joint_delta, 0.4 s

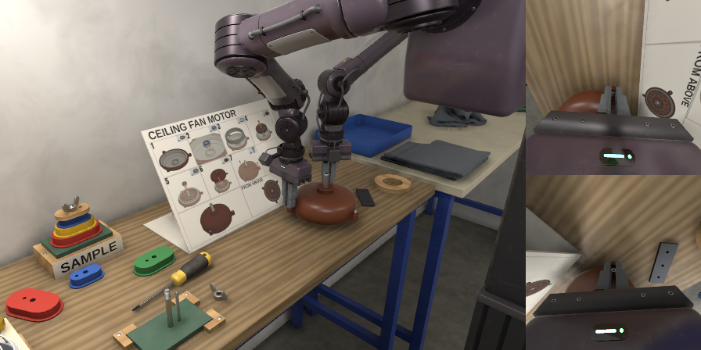R joints 78 28 -120 87 -53 -9 6, 446 -145 51, 1 0 -100, -61 -79 -1, 8. L joints 72 12 -112 77 -61 -11 58, 438 32 52, 0 0 -100, 99 -13 0, 7. Torso joints 924. Base. Camera -215 796 577, 64 -65 -41, -71 -70 1

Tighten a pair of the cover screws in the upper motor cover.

R441531591499449450908515 L569457387504573580115515 B500500500
